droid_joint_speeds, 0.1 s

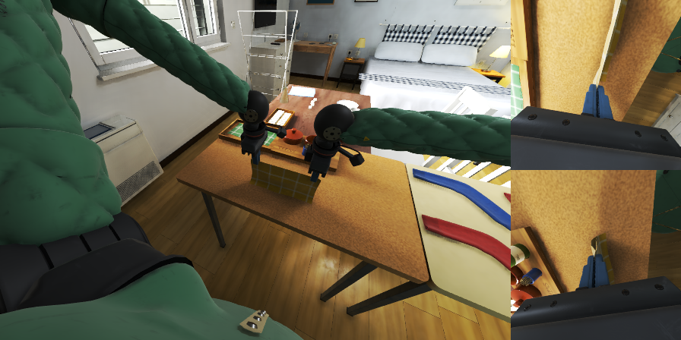R joints 95 26 -93 124 -93 87 4, 570 59 118, 11 1 -99, -99 -8 -11, 2. L joints -35 132 27 137 97 -54 -16, 554 270 118, 11 1 -99, -99 -8 -11, 2. Torso joints 563. Base. Camera 134 43 526, 63 35 -69, 48 -88 0

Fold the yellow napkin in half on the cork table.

[-0.06, 0.01, -0.19, -0.10, -0.39, -0.23, -0.05, 0.97, -0.25, 0.11, -0.06, -0.11, -0.57, 0.23, 0.32, 0.97, 0.020, -0.001, 0.001, 0.01]
